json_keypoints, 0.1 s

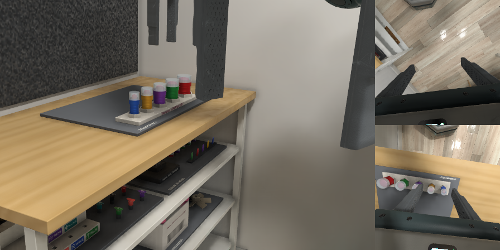R 330 -579 226, 0 0 -100, 90 43 0, 79. L 716 115 266, 0 0 -100, 0 100 0, 128. Base. Camera 951 310 341, -60 -74 -30, -79 62 3
{"right": {"points": [329.9, -578.1, 346.0, 284.9, -600.1, 226.2, 374.6, -557.3, 225.9]}, "left": {"points": [716.4, 114.9, 386.0, 716.1, 189.1, 266.1, 716.2, 41.1, 266.0]}, "base": [0.0, 0.0, 0.000]}

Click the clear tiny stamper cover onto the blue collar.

{"done": true}
